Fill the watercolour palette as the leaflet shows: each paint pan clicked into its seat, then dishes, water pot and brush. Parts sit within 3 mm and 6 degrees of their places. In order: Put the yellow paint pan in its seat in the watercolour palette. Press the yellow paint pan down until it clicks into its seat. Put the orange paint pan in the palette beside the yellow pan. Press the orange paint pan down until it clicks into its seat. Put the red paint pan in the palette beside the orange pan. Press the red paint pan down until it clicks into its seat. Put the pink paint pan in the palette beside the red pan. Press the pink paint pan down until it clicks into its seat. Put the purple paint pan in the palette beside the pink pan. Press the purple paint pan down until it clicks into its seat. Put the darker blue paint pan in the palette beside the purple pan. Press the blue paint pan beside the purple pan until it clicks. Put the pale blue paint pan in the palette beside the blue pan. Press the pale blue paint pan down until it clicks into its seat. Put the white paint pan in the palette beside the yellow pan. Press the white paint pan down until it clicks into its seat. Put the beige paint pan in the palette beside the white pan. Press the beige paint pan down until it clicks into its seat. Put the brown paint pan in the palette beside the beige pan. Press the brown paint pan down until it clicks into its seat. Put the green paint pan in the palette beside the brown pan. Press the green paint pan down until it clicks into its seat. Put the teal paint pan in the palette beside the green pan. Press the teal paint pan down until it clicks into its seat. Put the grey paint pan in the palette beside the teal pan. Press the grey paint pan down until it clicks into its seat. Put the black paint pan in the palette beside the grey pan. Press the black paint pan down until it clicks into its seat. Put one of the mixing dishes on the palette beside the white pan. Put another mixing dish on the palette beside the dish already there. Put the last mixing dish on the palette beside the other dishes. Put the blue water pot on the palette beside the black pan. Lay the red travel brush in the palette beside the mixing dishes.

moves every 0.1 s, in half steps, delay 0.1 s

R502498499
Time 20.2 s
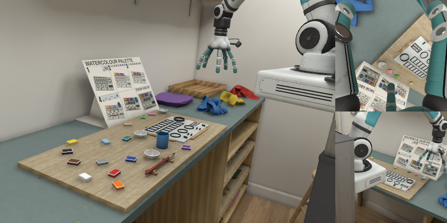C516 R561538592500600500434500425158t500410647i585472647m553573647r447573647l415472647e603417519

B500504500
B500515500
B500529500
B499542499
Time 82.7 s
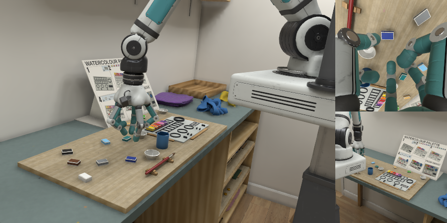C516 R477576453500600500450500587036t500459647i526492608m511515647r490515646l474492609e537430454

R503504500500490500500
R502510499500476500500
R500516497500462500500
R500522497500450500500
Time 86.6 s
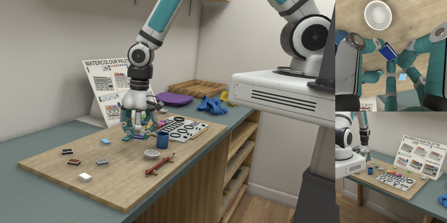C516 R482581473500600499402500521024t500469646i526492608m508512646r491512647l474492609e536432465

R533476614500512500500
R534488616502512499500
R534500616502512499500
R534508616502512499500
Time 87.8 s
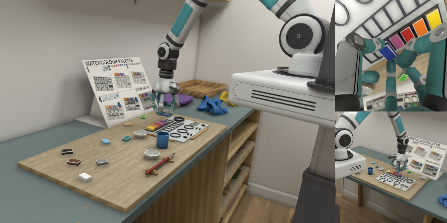C516 R503585547500600499411500547024t500469646i526492608m508512646r491512647l474492609e547441504

R511530532
R504518509503502500500
hold
hold
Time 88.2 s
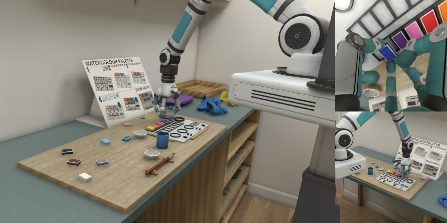C516 R504590551500600500412500548024t500469646i526492608m508512646r491512647l474492609e546445507

R502498499
hold
R502504499500498500500
R500512497500496500500
R500514497
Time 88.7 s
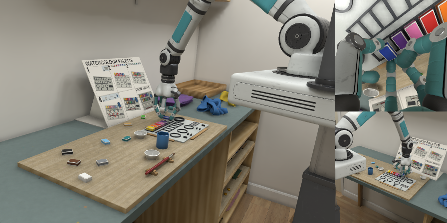C516 R504591551500600500412500547024t500469646i526492608m508512646r491512647l474492609e545446508

R502512499
R503506500
hold
hold
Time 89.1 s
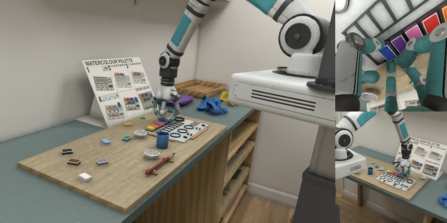C516 R504593551500600500411500546024t500469646i526492608m508512646r491512647l474492609e545447508

R502498499t500493500m503505500r498502500
Rt500487500r497504500
Rm503505500r497505500
Rt500494500m502502500r498502500
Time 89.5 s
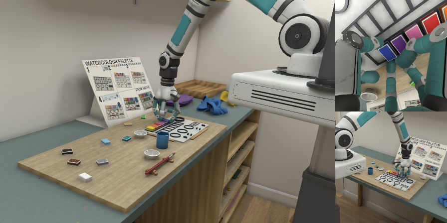C516 R503593551500600500411500546034t500460646i526492608m510515646r490514647l474492609e545447508

Rt500501500m501500500r500500499
Rm500498500r501499500
Rr501499500
hold
hold
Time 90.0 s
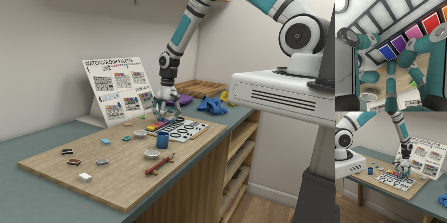C516 R503593551500600500411500546036t500459646i526492608m511515646r489515647l474492609e545447508

R503484500
R497470502500500503500
R478472514503502508500
R459484522505502511500
